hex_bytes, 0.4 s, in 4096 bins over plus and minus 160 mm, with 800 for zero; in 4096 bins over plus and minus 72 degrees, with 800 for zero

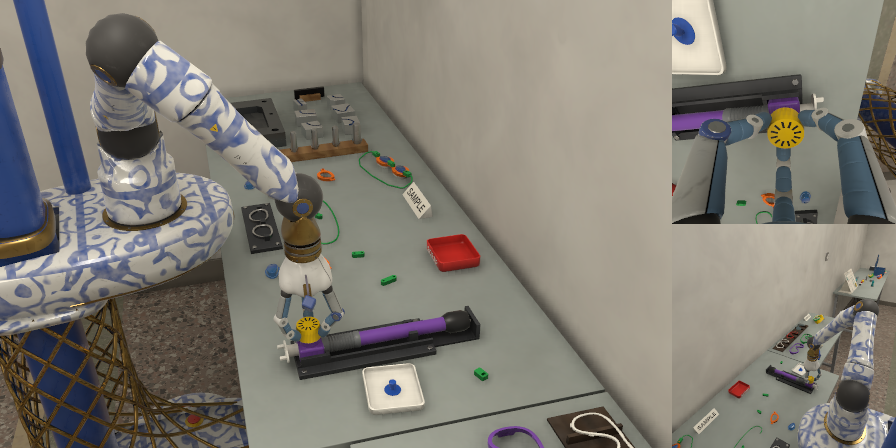R -81 747 936, 0 100 0, -92 0 40, 35, tips 0 -24 145, 24 13 146, -22 12 146. Base. Camera 819, -2 50 86, 100 5 0

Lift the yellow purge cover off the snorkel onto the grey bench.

8008097D97F97FD7E4DB98008008007F180A7FC7F47FB801800800800
